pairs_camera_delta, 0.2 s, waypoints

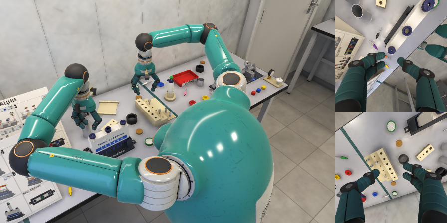R -103 -102 1138, -4 74 67, -97 13 -20, 52, tips 0 -35 145, 12 34 147, -12 34 147. L -305 53 955, -5 74 67, 94 25 -21, 26, tips 0 22 146, 12 -21 147, -12 -21 147. Base. Camera 924, 4 -74 -67

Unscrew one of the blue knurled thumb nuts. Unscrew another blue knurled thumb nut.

R: position x=-25 y=+23 z=-39 rotation rx=-0.7 ry=+8.9 rz=+8.4 grip=+1 thumb thumb_x=+0 thumb_y=+0 thumb_z=+0 index index_x=+0 index_y=+1 index_z=+0 middle middle_x=+0 middle_y=+1 middle_z=+0 | L: position x=+0 y=+0 z=+0 rotation rx=+0.0 ry=+0.0 rz=+0.0 grip=+1 thumb thumb_x=+0 thumb_y=+0 thumb_z=+0 index index_x=+0 index_y=+0 index_z=+0 middle middle_x=+0 middle_y=+0 middle_z=+0 | base forward=+0 left=+0 turn_left=+0.0
